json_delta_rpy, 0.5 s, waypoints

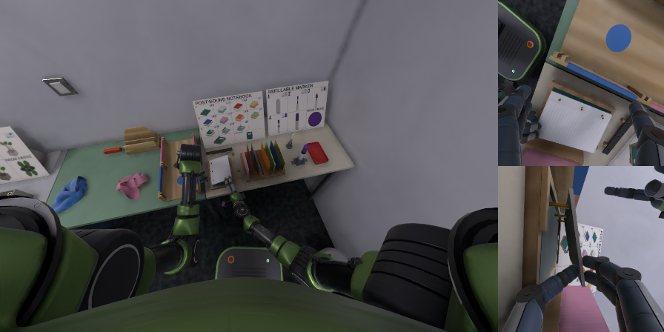R 516 126 823, 89 43 13, -21 14 97, 2, tips 0 -10 144, 12 9 147, -12 9 147. L 532 279 901, 0 0 -100, 82 57 0, 126, tips 0 75 145, 12 -74 147, -12 -74 147. Base. Head 2 58. Camera 101 3 1648, 52 1 -85, 3 -100 0

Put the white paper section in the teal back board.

{"right": {"position": {"x": -1.4, "y": -0.4, "z": 0.2}, "rotation": {"roll": -0.3, "pitch": 0.5, "yaw": -0.2}, "grip": 0.04, "thumb": {"thumb_x": 0.0, "thumb_y": -1.3, "thumb_z": -0.6}, "index": {"index_x": 0.0, "index_y": 1.2, "index_z": -0.7}, "middle": {"middle_x": 0.0, "middle_y": 1.2, "middle_z": -0.7}}, "left": {"position": {"x": 0.1, "y": 0.1, "z": -0.1}}, "base": {"forward": -0.1, "left": 0.1, "turn_left": 0.0}}
